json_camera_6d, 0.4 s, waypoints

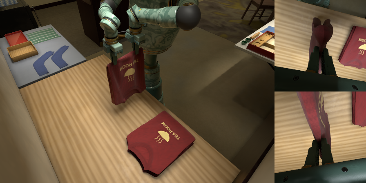R -124 -162 878, -1 69 73, 63 57 -53, 7. L -8 -234 945, 0 68 73, 63 57 -53, 7. Base. Camera 949, 0 -68 -73
{"right": {"position": [-0.124, -0.162, 0.878], "rotation": [0.774, -0.454, 0.441, 0.633, 0.567, -0.526], "gripper": 0.007}, "left": {"position": [-0.008, -0.234, 0.945], "rotation": [0.774, -0.466, 0.428, 0.633, 0.567, -0.527], "gripper": 0.007}, "base": [0.000, 0.000, 0.000]}

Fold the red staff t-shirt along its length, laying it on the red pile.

{"right": {"position": [-0.132, -0.164, 0.879], "rotation": [0.790, -0.445, 0.422, 0.613, 0.577, -0.539], "gripper": 0.006}, "left": {"position": [-0.012, -0.232, 0.945], "rotation": [0.791, -0.452, 0.414, 0.612, 0.580, -0.537], "gripper": 0.006}, "base": [0.000, 0.000, 0.000]}
